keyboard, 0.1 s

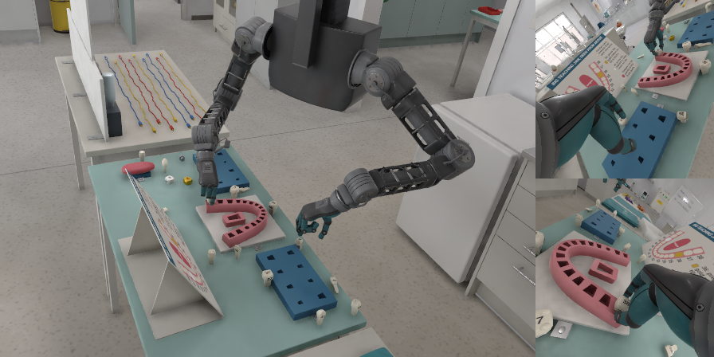R -103 1023 1390, 1 100 -2, 21 -2 -98, 13, tips 16 27 124, 16 65 125, 6 45 63, -10 43 56. L 211 912 1107, -1 100 -1, 100 1 -8, 28, tips 15 -17 124, 15 -77 125, 6 -44 74, -10 -40 66. Base. Camera 1082, 5 55 83, 100 -9 0

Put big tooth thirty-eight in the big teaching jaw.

R> x2 thumb 0 -5 1 index 0 4 1
